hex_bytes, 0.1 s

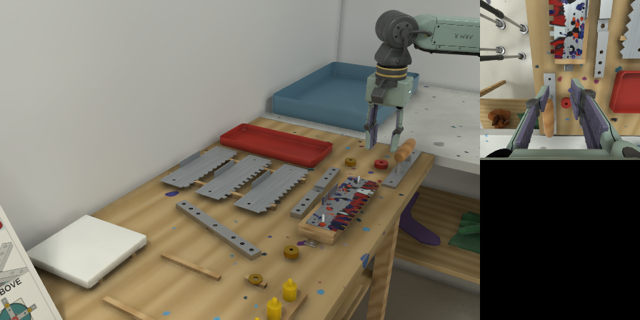R 318 442 1036, 1 100 0, -84 1 54, 38. Base. Camera 1366, 0 43 90, 100 0 0

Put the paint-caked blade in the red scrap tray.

8E8842800800800800AEC800800800
